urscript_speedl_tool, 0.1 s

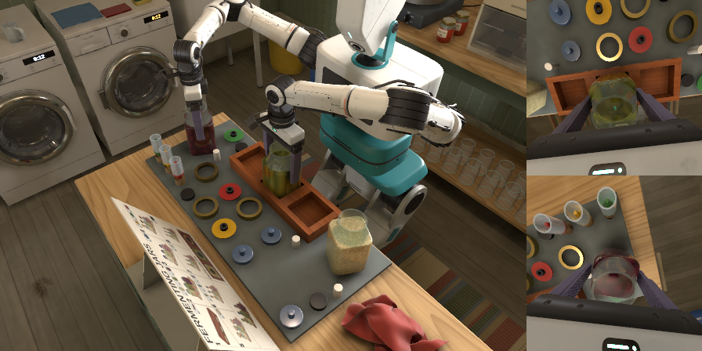R -235 837 1037, 0 100 -1, -17 1 98, 106. L 25 825 822, 0 100 0, -60 0 80, 100. Base. Camera 1824, -2 72 69, 100 3 0

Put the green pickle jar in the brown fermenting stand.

speedl(in_tool([0.002, 0.000, 0.005, 0.00, 0.00, 0.00]), a=5) # right
rq_move(145) # right
speedl(in_tool([0.000, 0.000, 0.000, 0.00, 0.00, 0.00]), a=5) # left
rq_move(48) # left
set_base([0.000, 0.000, 0.00])
